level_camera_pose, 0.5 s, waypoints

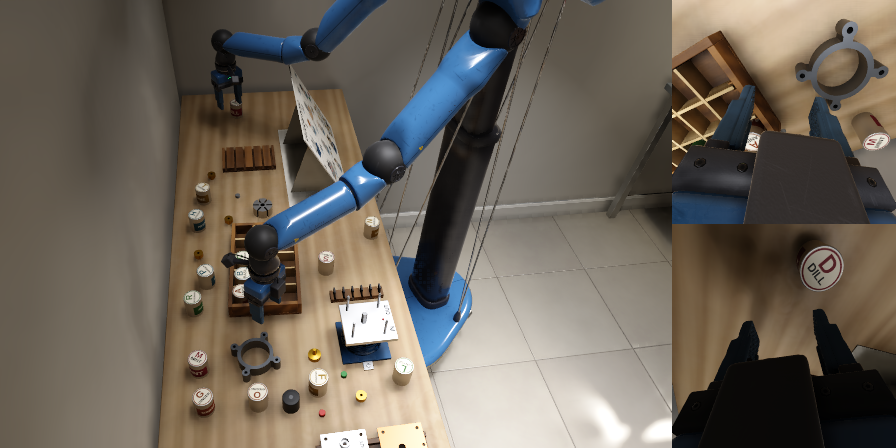R -317 1082 1659, 0 100 -1, 79 0 61, 59. L -110 1070 782, 0 100 0, -51 0 -86, 59. Base. Camera 2017, 3 71 71, 100 -5 0
R421770665500600499579500561059 L472767446500600500449500414059 B500500500

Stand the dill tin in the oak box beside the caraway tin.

R424772680500600500593500536059
